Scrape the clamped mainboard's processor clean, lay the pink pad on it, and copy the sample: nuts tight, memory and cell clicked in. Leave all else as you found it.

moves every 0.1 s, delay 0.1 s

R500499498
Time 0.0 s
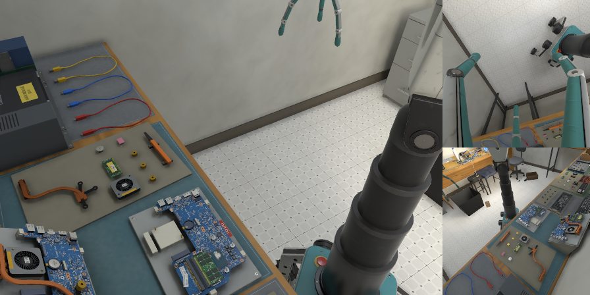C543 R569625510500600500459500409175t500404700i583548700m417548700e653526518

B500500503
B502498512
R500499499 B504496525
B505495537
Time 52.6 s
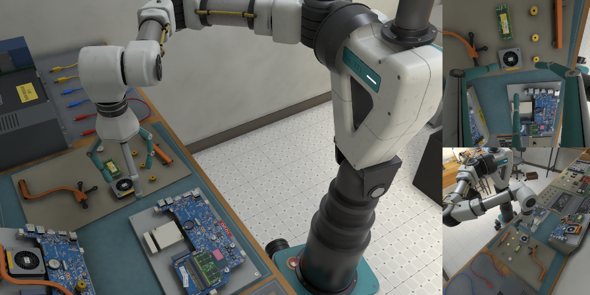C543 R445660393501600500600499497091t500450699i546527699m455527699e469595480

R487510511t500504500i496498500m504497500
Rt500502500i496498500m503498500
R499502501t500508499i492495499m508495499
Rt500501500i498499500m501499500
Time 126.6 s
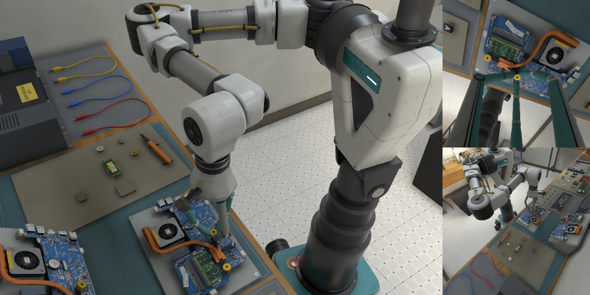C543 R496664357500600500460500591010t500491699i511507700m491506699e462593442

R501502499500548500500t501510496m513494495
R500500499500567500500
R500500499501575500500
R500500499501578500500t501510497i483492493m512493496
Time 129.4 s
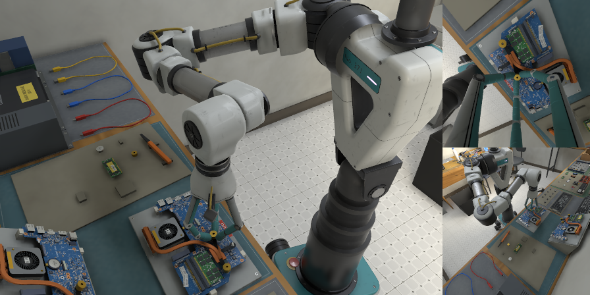C543 R496666358500600500418500557010t500491699i511508699m490506699e464608442

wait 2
Rt501510497i484490493m512494496
Rt501505498i492495497m506497498
R500498500500499501500t500500499i499500500m501500500
R499498500500485501500t500499500i501501500m499500500
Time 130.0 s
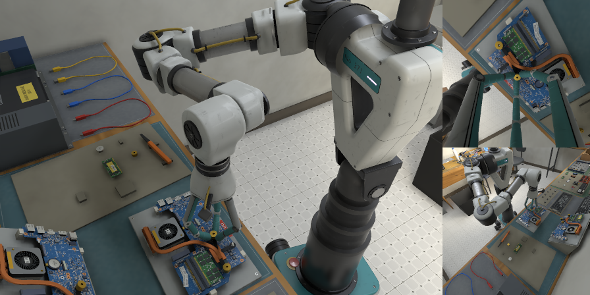C543 R496666358500600500421500562010t500491699i511507699m490506700e464608442

R499498500500462500500t500499500i501501500m499501500
R500499499500441500500t500499500i502501500m498502500
R500499499500428500500t500498500i503501500m498502500
R501499499500423500500t500497500i502501500m497502500
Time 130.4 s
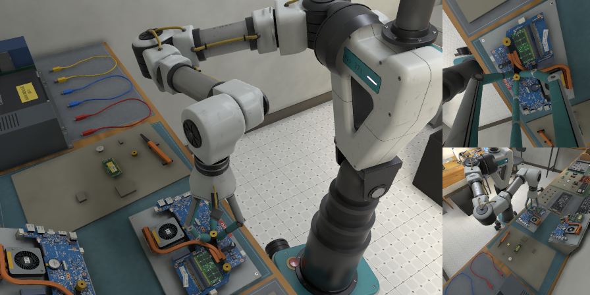C543 R495665358500600500405500533015t500488699i513509700m488507700e464607442

R501499500500421500500i500501500
R501499500500421500500i499500500
R501499500500421500500t500498500i500499500
R501499499500421501500m500500499e499490502
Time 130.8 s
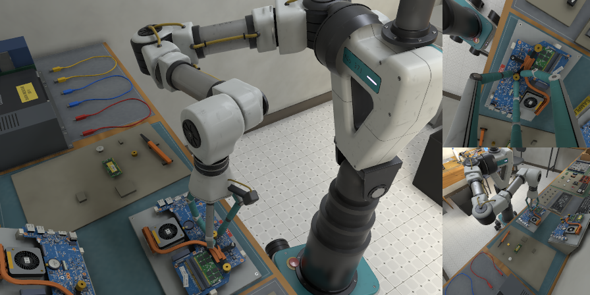C543 R495665358500600500409500458020t500485700i514510700m485509700e463605442

R501499499500421501500
R501499499500421500500
R501499499501421500500
R501499499501421500500
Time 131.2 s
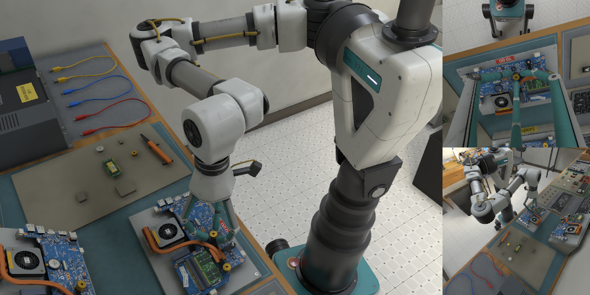C543 R495665358500600500487500401021t500483700i514509700m485509699e463602443

R502499499500421500500
R502499500500421500500
R501499500500421500500
R501500500500421500500
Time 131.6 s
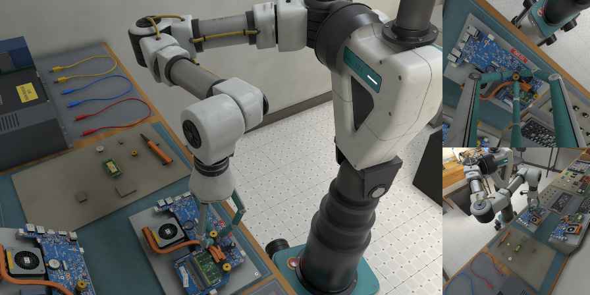C543 R495665358500600500569500428021t500483700i514509700m485509699e462600442

R501500499500421500500e499492502
R501499499500421500500
R501498499500421501500
R501499499500421500500
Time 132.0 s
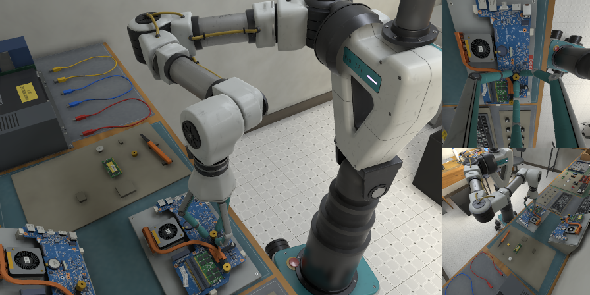C543 R495665358500600500600500509021t500483700i514509700m485509699e462597443

R502499500500421500500
R501499500500421500500
R501499500500421500500
R501499499500421500500
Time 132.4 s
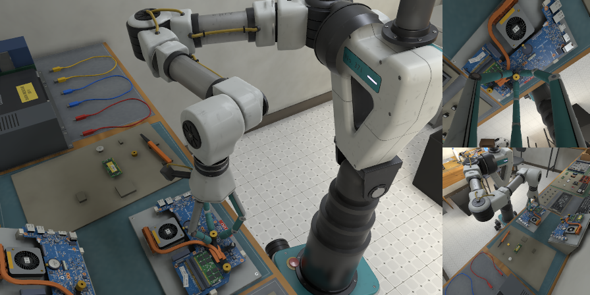C543 R495665358500600500555500583021t500483700i514509700m485509699e462596442

R501499499500421500500
R501499499500435500500e499494503
R501499500500459500500
R501499500500480500500
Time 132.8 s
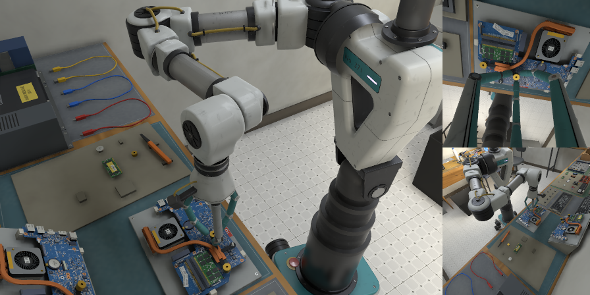C543 R495665358500600500472500596021t500483700i514509700m485509699e462594442

hold
hold
hold
R501500499500501500500t500503500i498498500m502499500
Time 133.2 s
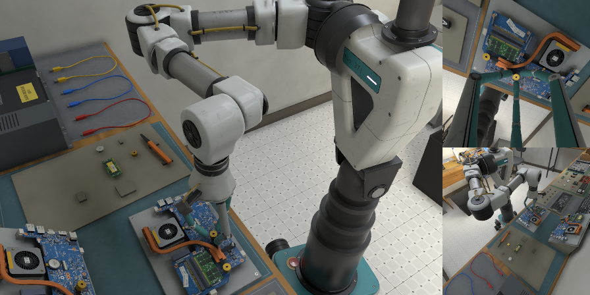C543 R495665358500600500456500590021t500483700i514509700m485509699e462593442

R501500499500502500500t500505500i496497500m503498500
Rt500505500i496497500m503498500
R502500499500506500500t500503500m503498500
R502499500500527500500t500502499i497499499
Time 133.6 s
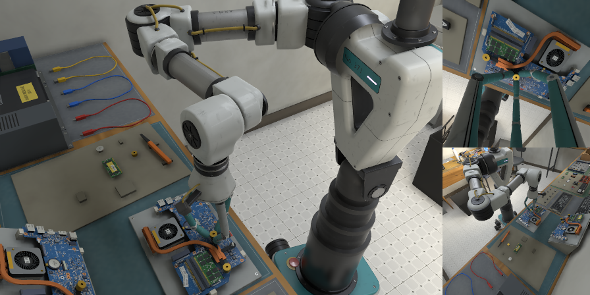C543 R495665358500600500457500590014t500487700i512506700m488507699e462593442

R502499500500550500500t500506498i492496497m506496498
R501499500500567500500
R501500499500575500500t500506498i491496497
R501499499500578501500t500507497i490495496m507496497
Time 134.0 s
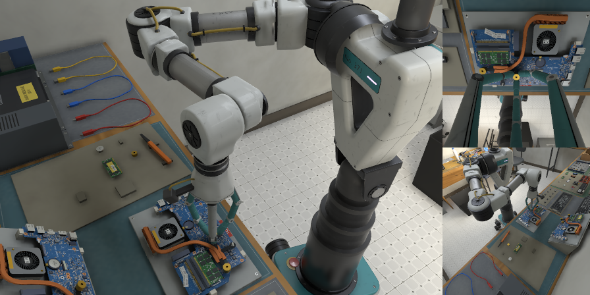C543 R495666358500600500510500599012t500488699i511506699m489506699e462595443

R501499499500579501500t500508497i489494495m508495496
R501499499500579500500t500509497i487493495m510494496
R501499500500578500500t500510496i486493494m511493495e501504501
R501499500500579500500i485492494
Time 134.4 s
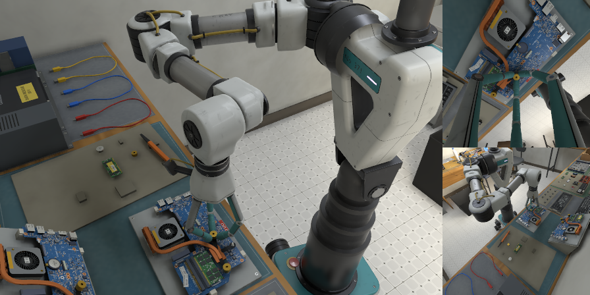C543 R495666357500600500584500555011t500489699i511505699m490506698e462597443

R501499500500579500500
R502499500500579500500t500510497m512493495
R502499500500579500500
R502499499500579500500
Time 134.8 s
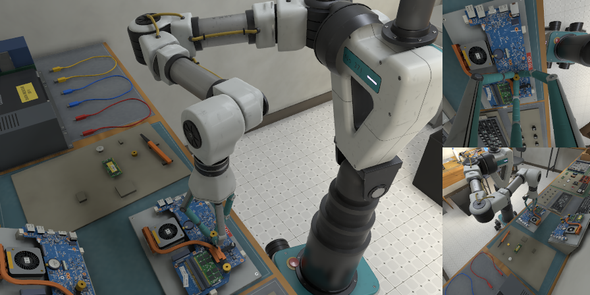C543 R495666358500600500595500469010t500489698i510505699m490506698e462599443

R502499499500579500500e501505501
R501499499500578500500
R501499499500578500500
R502499499500579500500
